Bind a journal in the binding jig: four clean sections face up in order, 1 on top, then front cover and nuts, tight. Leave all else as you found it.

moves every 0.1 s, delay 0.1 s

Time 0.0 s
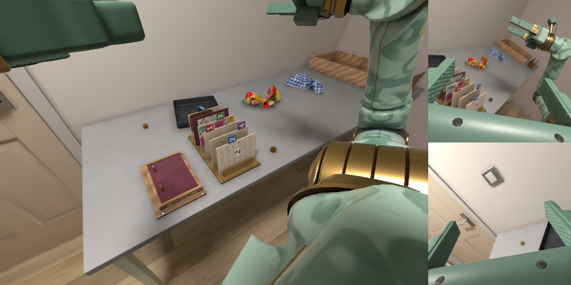C543 R523506368422507562560537571110e596567328 L476511296550508586585477452110e395544217 E449543

hold
R501497499 L501497499
R502492499e498494502 L501492499e504500503
R502485498e498488502 L502485498e508497502
R502478498501500501500e499481501 L502478498e510490500
R502474498e500476502 L502474498501500501500e509485499
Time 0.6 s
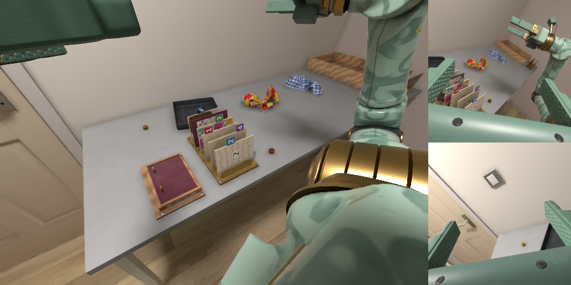C543 R522506369422507562560537571110e594569330 L475510297550508586585477452110e396547219 E449543

R501473499e500474503 L500473499e508482499
R500477500e501477501 L499478500e507484497
R500479500e501479499 L500480500e507484496
R500478499e502478499 L501478499e507483496
R500478499e502477499 L500477499e507482496
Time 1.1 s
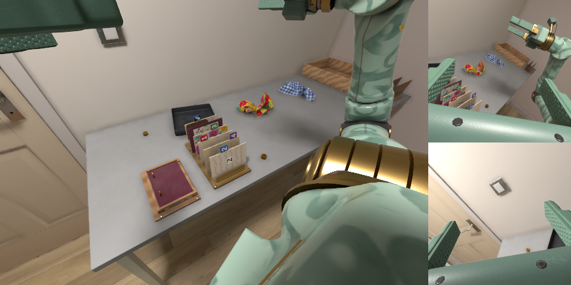C543 R518505372422506562560537571110e591568334 L471509300550507586585477452110e395550221 E449543

R500479500e502478499 L500478500e506482496
R500480500e501479499 L500480500e506482496
R500479500e501478500 L500479500e506482496
R500479500e501478500 L499479500e506482496
R500480500e500479500 L499480500e505483497
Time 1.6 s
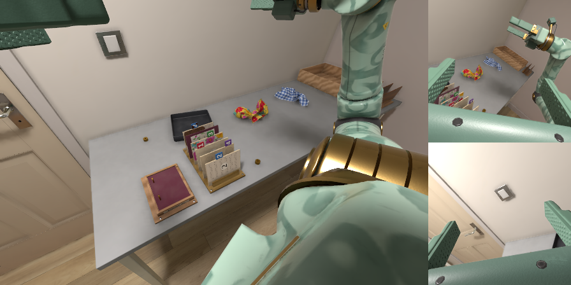C543 R514505375422506562560537571110e588567337 L467509303550507586585478452110e395552222 E449543

R500481500e500480500 L499482500e505484497
R499484500499500500500e499483500 L499485501499500499500e505487497
R499488500e499487498 L499488501e505489496
R499494501500500499500e498494498 Le503495497
hold
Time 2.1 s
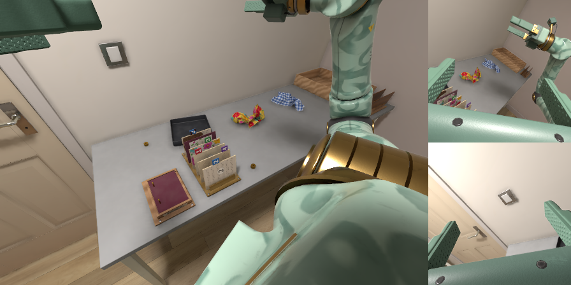C543 R511507378422507562560537571110e585568338 L464511306551508586585476452110e395554222 E449543

R500500500 L499500500
hold
hold
hold
B502499495
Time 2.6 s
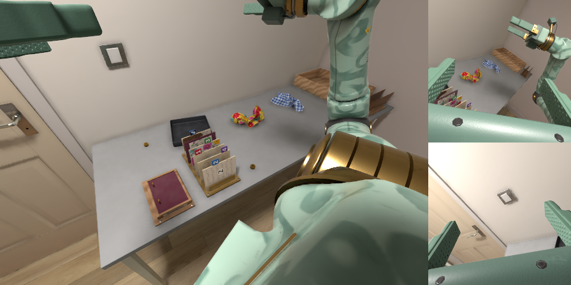C543 R511507378422507562560537571110e585568338 L464512306551508586585476452110e395555222 E449543

B507496485
B513493473
B518489462
B522487453
B526484445
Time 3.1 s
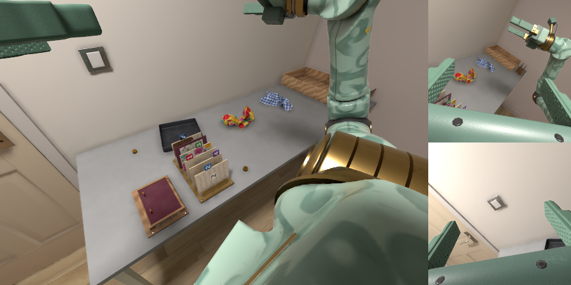C543 R511507378422507562560537571110e583568338 L464511306550508586585476452110e396554219 E449543

B528483440
B529482437
B528483439
B528483441
B525484445
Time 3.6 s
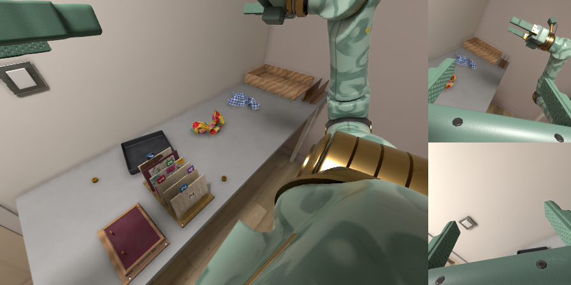C543 R511507378422508562560537571110e583568338 L464512306551508586585476452110e396554218 E449543

B522486452
B518489461
B514493471
B508496483
hold
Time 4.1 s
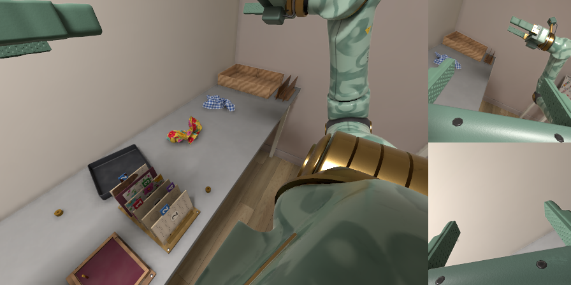C543 R511508378422508562560537571110e584568338 L464512306551508586585476452110e395554220 E449543

hold
hold
hold
hold
E505501
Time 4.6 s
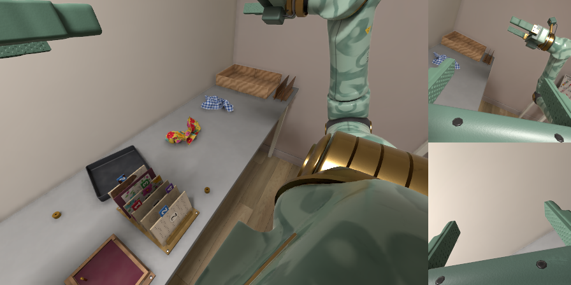C543 R511507378422507562560537571110e585568338 L464511306551508586585476452110e395554222 E449543

E525506
E557513
E592520
E619526
E633530
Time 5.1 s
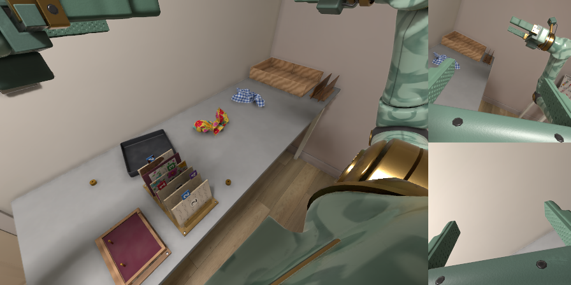C546 R546506372440507580576537554110e608567315 L483511313570508571570476433110e396554249 E463546

E632530
E614526
E582518
hold
hold
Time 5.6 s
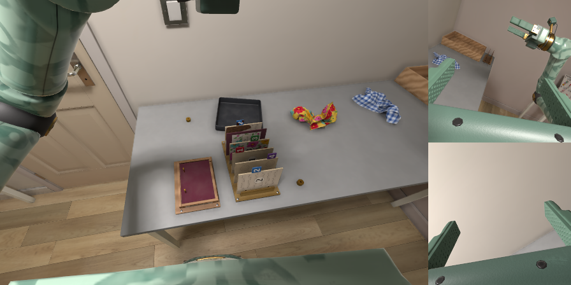C554 R616504324495507600593537501110e635565242 L531508311598508519520476405110e423551308 E497553

hold
hold
hold
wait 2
R495507500499496499460
R490515501498492497460
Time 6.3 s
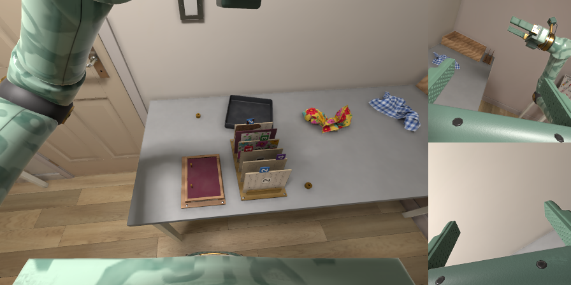C554 R620504319499508600593537498109e635565236 L534508310599508514516476404110e426551311 E500554

R485525503498487495460
R481533504497484494460
R479538504496483494471
R479539504496483494500
R478541505496482494500
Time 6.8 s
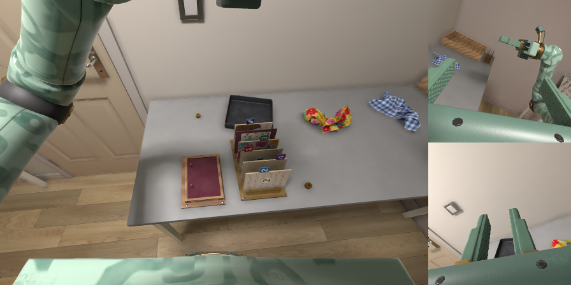C554 R611520321475514596594528520026e631575235 L534508310599508514516476404110e426551311 E500554

R478543505496482494500
R478544505497482493500
R478545506497482493500
R478545506496483494500
R479546505496483494500
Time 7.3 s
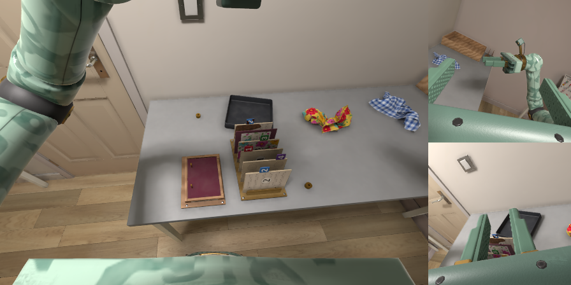C554 R599544324448524582586520548026e625584232 L534508310599508515516476404110e426551311 E500554

R480545505496482494500
R479546505496482493500
R479545505497483493500
R480545505497483493500
R481544504496482494500
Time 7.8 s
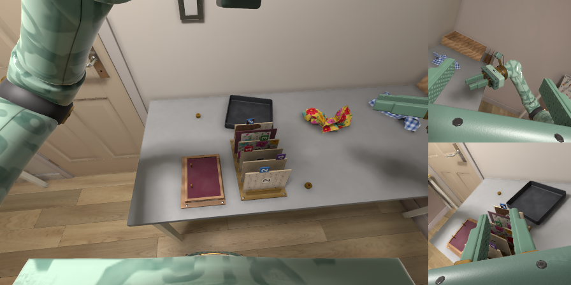C554 R588568326429536561568515571026e625585231 L534508310599508515516476404110e426551311 E500554

R481543504496482494500e505493515
R482542503497483494500e504494518
R482540503497483493500e504493521
R483539502497482493500
R484537502497483493500
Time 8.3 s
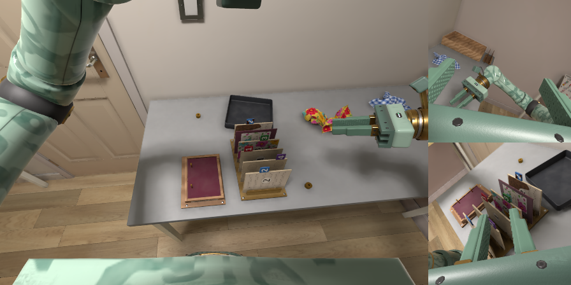C554 R578591328418548532543514589026e627582239 L534508310599508515516476404110e426551311 E500554

R485535500497483493500
R486532499496483494500
R487530499496483494500
R487528498497482493500
R488524497497482493500
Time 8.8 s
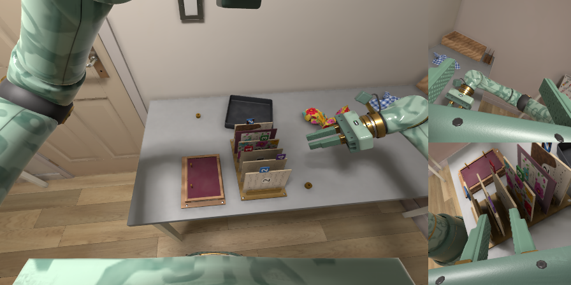C554 R570609328419558502515517597026e626579254 L534508310599508515516476404110e426551311 E500554

R490520496497483494500
R492515496498486495500
R495509497499490496500
R497504498499495497500
hold
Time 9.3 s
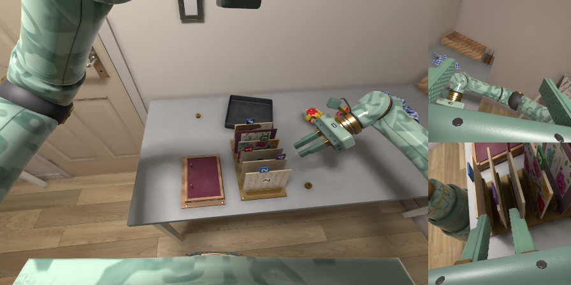C554 R567617326427565480491521597026e622579266 L534508310599508515516476404110e426551311 E500554

R500500499
R500500499500500500500
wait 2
R490510496
R480520493500499499500
R477523492e489517497
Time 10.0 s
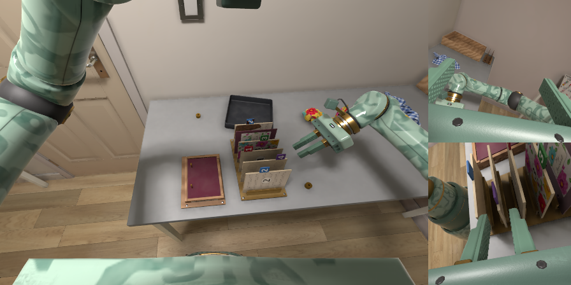C554 R565619326427565479491521597026e621579266 L534508310599508514516476404110e426551311 E500554

R481519493500500499496
R486514495
R491509497501500500496
R495504498
R498501499500500500496
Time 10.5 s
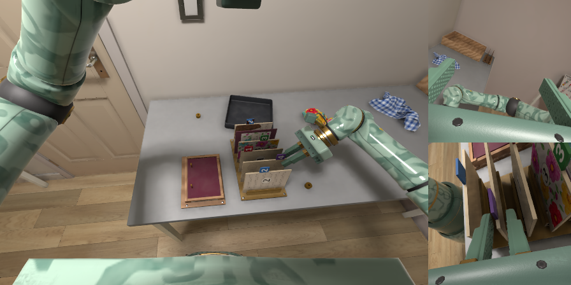C554 R556628323428566479491521597018e617586265 L534508310599508514516476404110e426551311 E500554

hold
R500500499500500500496
hold
R500499500500500500497
R500499500
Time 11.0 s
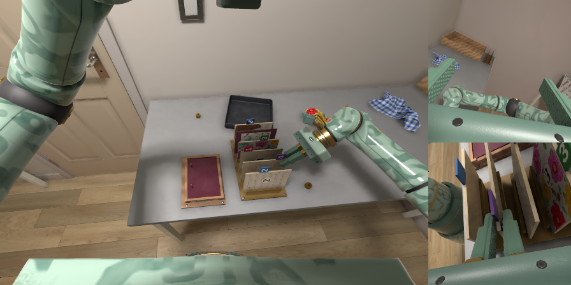C554 R556628322428566479490521597010e617586265 L534508310599508514516476404110e426551311 E500554

R500499500500500500497
hold
R500498500
R500488502500500500506
R500475505
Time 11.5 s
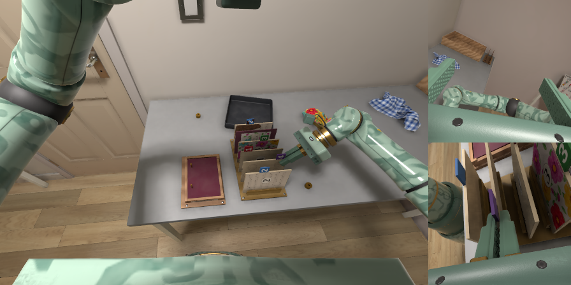C554 R556628323428566479490521597003e617586265 L534508310599508514516476404110e426551311 E500554

R499460508
R498451509
R498452508498502502500e502489510
R498458505496504503500e500494507
R495468501493508506500
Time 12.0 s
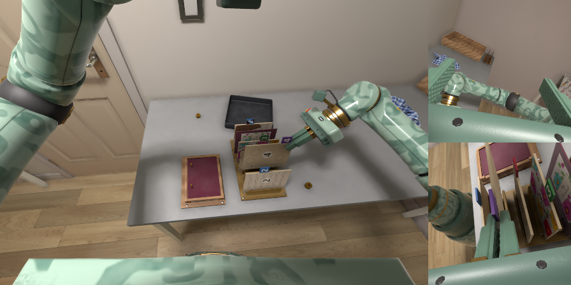C554 R555609327428566479492522597004e619580270 L534508310599508514516476404110e426551311 E500554

R493476498492511508500
R489483496490513509500
R487487494490513508500
R484489492489514508500
R482492491490513509500
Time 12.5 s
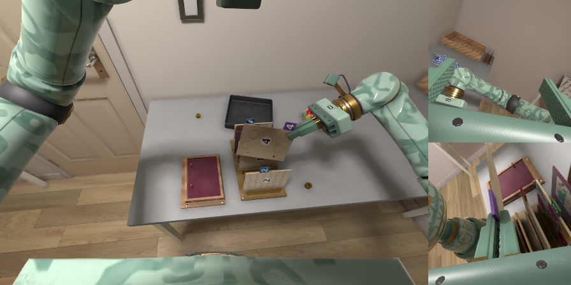C554 R551597326417554486507536593004e618583267 L534508310599508514516476404110e426551311 E500554

R480494490490513509500
R479497490490513509500
R477499489489513508500
R476501488489514509500
R475503487490514509500e479527472
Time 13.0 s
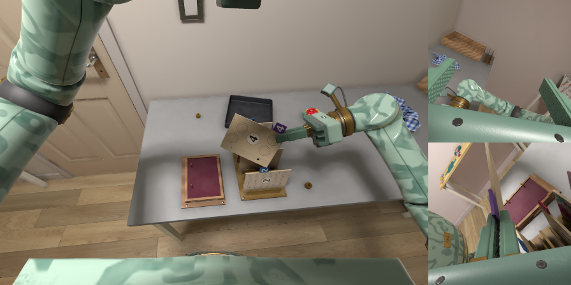C554 R540594321408539499522554581004e613594256 L534508310599508514516476404110e426551311 E500554

R474506487490514509500e475526470
R473508487490513508500e474524469
R473510487490513508500
R474512487490513508500
R474514488490513508500
